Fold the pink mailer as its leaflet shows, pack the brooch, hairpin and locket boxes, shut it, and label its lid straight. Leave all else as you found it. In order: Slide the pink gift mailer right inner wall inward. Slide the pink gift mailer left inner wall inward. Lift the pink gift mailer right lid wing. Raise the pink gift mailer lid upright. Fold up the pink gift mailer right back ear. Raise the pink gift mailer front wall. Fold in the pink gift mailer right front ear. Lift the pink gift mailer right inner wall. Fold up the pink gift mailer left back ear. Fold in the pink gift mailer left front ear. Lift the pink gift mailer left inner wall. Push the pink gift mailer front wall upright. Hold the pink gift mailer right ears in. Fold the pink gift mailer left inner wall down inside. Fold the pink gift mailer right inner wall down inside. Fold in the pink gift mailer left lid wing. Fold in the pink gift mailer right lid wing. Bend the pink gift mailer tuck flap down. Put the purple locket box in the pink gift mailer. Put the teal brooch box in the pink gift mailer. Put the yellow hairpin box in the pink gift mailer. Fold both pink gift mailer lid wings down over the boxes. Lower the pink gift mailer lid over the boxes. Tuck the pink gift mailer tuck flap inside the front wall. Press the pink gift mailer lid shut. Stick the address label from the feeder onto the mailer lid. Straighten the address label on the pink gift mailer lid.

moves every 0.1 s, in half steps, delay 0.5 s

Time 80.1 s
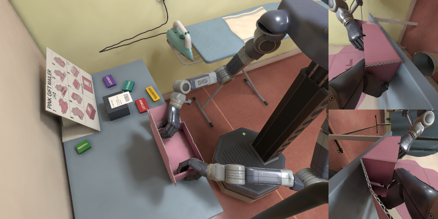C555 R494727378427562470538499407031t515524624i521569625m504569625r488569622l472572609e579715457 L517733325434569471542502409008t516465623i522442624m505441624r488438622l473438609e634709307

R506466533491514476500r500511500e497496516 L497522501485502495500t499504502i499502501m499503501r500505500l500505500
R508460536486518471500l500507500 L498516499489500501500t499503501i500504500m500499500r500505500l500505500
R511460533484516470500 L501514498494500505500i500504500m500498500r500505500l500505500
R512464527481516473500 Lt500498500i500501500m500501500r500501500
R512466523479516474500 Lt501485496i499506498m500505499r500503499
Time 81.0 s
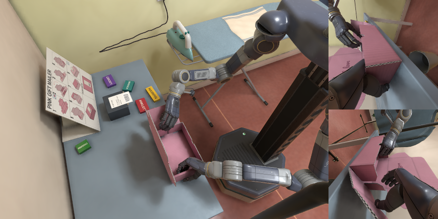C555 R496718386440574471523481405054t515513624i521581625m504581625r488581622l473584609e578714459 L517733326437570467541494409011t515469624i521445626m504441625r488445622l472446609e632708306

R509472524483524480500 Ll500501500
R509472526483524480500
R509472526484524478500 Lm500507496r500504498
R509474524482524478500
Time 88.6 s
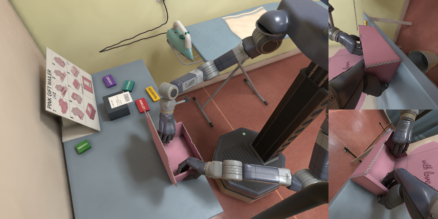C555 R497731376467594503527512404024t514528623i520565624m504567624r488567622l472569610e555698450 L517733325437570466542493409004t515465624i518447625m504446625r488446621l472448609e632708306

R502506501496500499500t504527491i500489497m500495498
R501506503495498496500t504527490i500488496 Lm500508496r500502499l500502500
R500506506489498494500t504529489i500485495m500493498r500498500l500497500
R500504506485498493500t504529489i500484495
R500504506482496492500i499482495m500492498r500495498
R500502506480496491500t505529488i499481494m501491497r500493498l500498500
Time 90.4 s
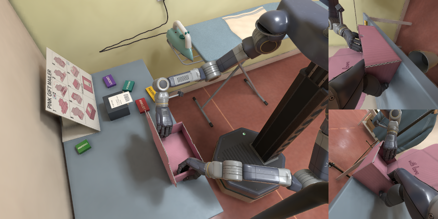C555 R496731378479593471532478408004t515539621i521557623m504559623r488561621l472564610e560702453 L517733325437570466541494409004t515465624i518447624m504446625r487446621l471448609e632708306

R506506495498506533500
R506508495498506533500
R506508495501506532500i499489496
R505510497499504529500
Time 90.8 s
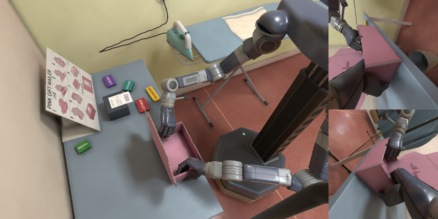C555 R496731378457586472533486407004t515539621i521557623m504559623r488561621l472563609e567708455 L517734325437570466541494409004t514465624i518447625m503446625r487446621l472448609e632708306

R503514497498502518500
R501518496t505527488i500486495m500492497
R499524496
R499530496499500504500t505529486m500493498r500498500
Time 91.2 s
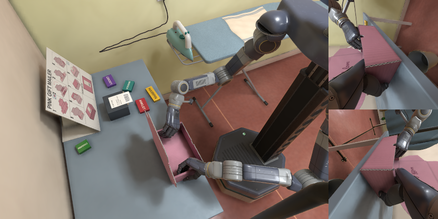C555 R496731378437573475531494405005t515538622i521556623m504559623r488560620l473561609e577714455 L517734325437570466541494409004t514465624i518447625m503446625r487446621l471448609e631708306

R499530496
R499530496t504522490i500489496m501495498r500499500
Rt502508498i500496499m500498499
Rt501499500i500501500m500501500r500500499l500501500
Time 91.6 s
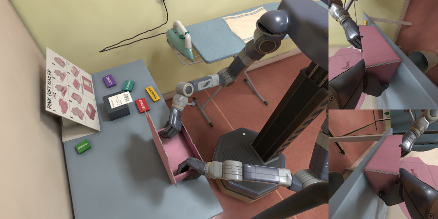C555 R496731378430567476530498405004t514538622i520556624m504558623r488560620l473561609e583717454 L517734325437570466541494409004t514465624i518447625m503446625r487446621l471448609e631708306

Rt501499500i499502500m500502500r500502499l500502500
Rr500502500
Rm500500499r500501500
Ri500499500m500499500r500499500
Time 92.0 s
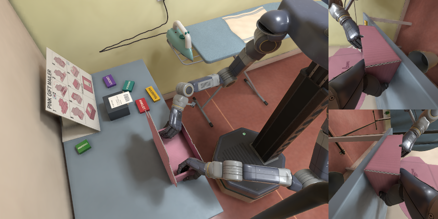C555 R496731378429567477529498404005t514538622i521556624m504558624r488560621l473561609e583717454 L517734325437570466541494409004t514465624i518447625m503446625r487446621l471448609e631708306

hold
hold
Rt502502499
Rt502503499
hold
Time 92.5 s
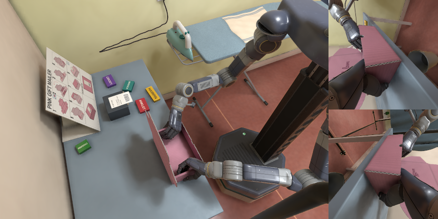C555 R496732378430568477529498404009t513535623i520558624m504559624r488561620l473562609e582717454 L517734325437570466542494409004t514465624i518447625m503446625r487446621l471448609e631708306

Rt502503499
hold
Rt502504499
Rt502504499
R499528497
R499534497
R499538497t502504499
R499540497
R499540497t502505499
hold
Rt503506499
Rt503506498
Rt503506498
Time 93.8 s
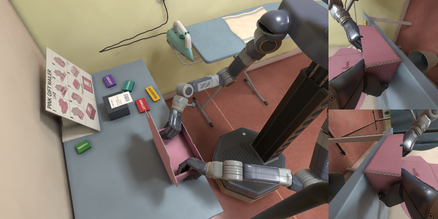C555 R496733378431568478529498404008t514535623i520557624m504559624r488560620l473562609e582717454 L517733325437570466542493409004t514465624i518447625m503446625r487446621l471448609e631708306

Rt503507498
R499536497497496510500t502499501i501500501m500498501r500499502l500497500
R497522495506498508500t501496501r500498502l500496500e507502504 L497508501499498504500
R495510496513500506500t501496501i500498501m500497501r500497501l500496500 L492502504499494504500
R474502509506500508500t500497501i500497501m500496501r500495500l500496500 L474502515
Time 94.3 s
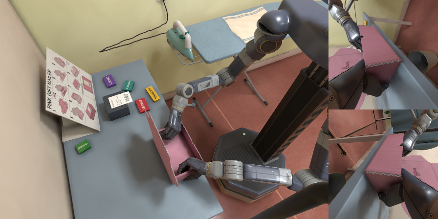C555 R496733378431569479528498404008t514536623i520557624m504559624r488560620l473562609e582717454 L517733325437570466542493409004t514465624i518447625m503446625r487446621l471448609e631708306

R457502522i500496500m500501500r500494500l500496500 L458502527500496506500
R451502531t500501500i500499499m500499499r500494500l500495500 L454502534
R453504529t502515495i500494497m500496497r500497499 L456500532t500475490i502515493m501505498l500503499
R471510518t504528489i499488494m500492496r500495498l500498500 L473492521t500491497i501505498m500502499r500501500l500501500
R489514507t504533484i499483492m501490495r501493497l501498499 L493484510t500501500i499499500m500499500r500499500l500499500
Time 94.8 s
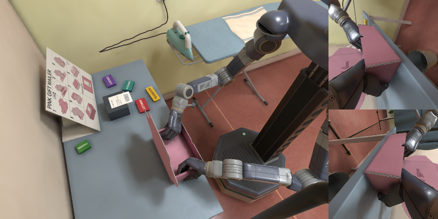C555 R496733378432571484528505404011t515532624i521558625m504558625r488559622l473559609e579715455 L517733325438570465544493410004t514465624i518447625m503446625r487446621l472448609e631708306

Rt504531485m501491496 L503486505t500501500i499498500m500498500r500498500l499498500
R499514502r501493497 Lt499502499i499496500m500496500r500496500l499498500
Lt500503499i499496500m500496500r500495500l499498500
L501498503501498498500t500503500i500494500m500494500r500493500l500492500
